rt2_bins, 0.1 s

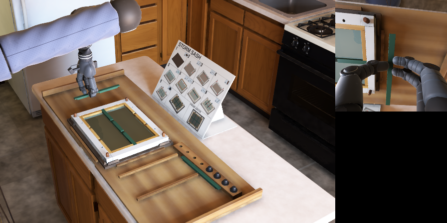R 660 137 93, 0 1 -100, 2 100 1, 6, tips 0 -16 159, 15 13 161, -15 13 161. Base. Camera -61 -1521 1150, 48 69 -54, 82 -57 1

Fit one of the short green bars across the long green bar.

0 126 109 128 128 128 128 255 128 128 128 128 128 128 128 128 128 128 128 128
